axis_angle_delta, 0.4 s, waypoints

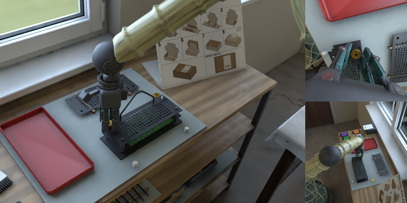R 731 -127 92, 0 0 -100, 75 -66 0, 35. Base. Camera 283 406 798, 37 -65 -66, -82 -57 9

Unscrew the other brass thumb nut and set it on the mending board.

position: 0.0 0.0 0.0; rotation: 0.00 0.00 -1.00 51.2
base: 0.0 0.0 0.0
